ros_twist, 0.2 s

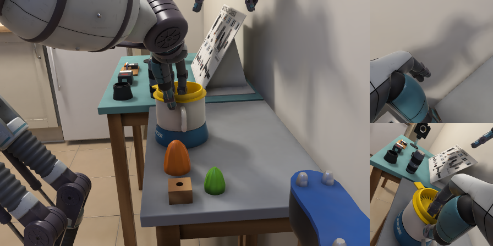R 532 -147 132, 2 21 -98, 4 98 21, 12, tips 22 39 154, 30 72 155, 5 72 155. L 638 88 311, 0 0 -100, -100 0 0, 119, tips 22 14 152, 30 -130 154, 6 -130 154. Camera 678 -904 399, -14 91 -40, 99 14 -4

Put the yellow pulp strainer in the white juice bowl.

right_twist: {linear: {x: -0.001, y: -0.004, z: 0.059}, angular: {x: 0.00, y: 0.00, z: 0.00}}
right_gripper: {position: 0.016}
right_thumb: {thumb_x: -0.001, thumb_y: -0.017, thumb_z: 0.001}
right_index: {index_x: 0.000, index_y: 0.019, index_z: 0.001}
right_middle: {middle_x: 0.000, middle_y: 0.017, middle_z: 0.001}
left_twist: {linear: {x: 0.000, y: 0.000, z: 0.000}, angular: {x: 0.00, y: 0.00, z: 0.00}}
left_gripper: {position: 0.119}
left_thumb: {thumb_x: 0.000, thumb_y: 0.000, thumb_z: 0.000}
left_index: {index_x: 0.000, index_y: 0.000, index_z: 0.000}
left_middle: {middle_x: 0.000, middle_y: 0.000, middle_z: 0.000}
